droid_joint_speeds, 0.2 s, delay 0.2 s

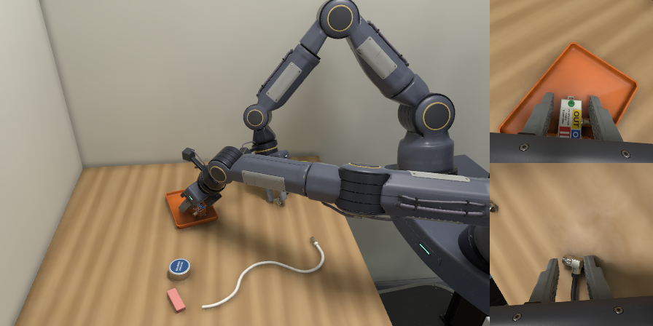R joints 8 41 -9 96 12 53 114, 451 -217 23, -14 44 -89, 66 -62 -41, 30. L joints -21 95 46 25 120 -44 -9, 686 -243 22, 39 -47 -79, -77 -64 0, 42. Torso joints 425. Camera 729 657 723, -18 -82 -54, -98 22 -1

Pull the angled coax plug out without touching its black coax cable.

[-0.07, -0.35, -0.08, -0.21, -0.07, 0.55, 0.11, 0.73, 0.18, -0.60, -0.10, 0.79, -0.04, -0.02, 0.41, 0.62, -0.001]
